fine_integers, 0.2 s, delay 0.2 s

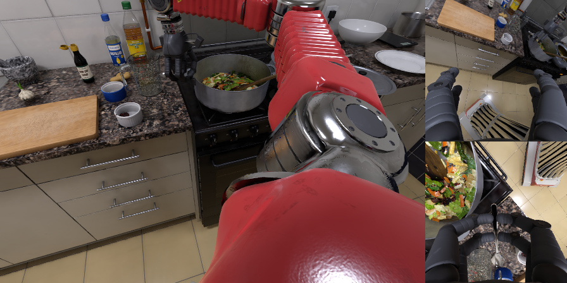R 441 -588 144, -12 -2 -99, -6 100 -2, 3, tips 18 -11 130, 18 8 130, -18 9 130, -18 -10 131. L 426 5 299, 31 -68 -67, -63 -67 40, 126, tips 18 74 147, 18 -74 147, -18 -74 147, -18 74 147. Camera 63 -72 493, 33 -62 -71, -88 -47 0
44078,-58786,14362,930,-30191,311,343,1848,-1123,13030,1842,820,13029,-1842,899,13047,-1842,-962,13065,42595,510,29924,23083,-7016,7108,12610,1842,7401,14657,1842,-7409,14653,-1842,-7409,14653,-1842,7409,14653

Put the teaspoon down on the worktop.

47146,-53888,7431,-3551,-30902,35,0,1849,-916,12928,1842,340,12804,-1842,473,12827,-1842,-495,12821,42616,522,29912,23081,-7017,7112,12610,1842,7402,14656,1842,-7409,14653,-1842,-7409,14653,-1842,7410,14652
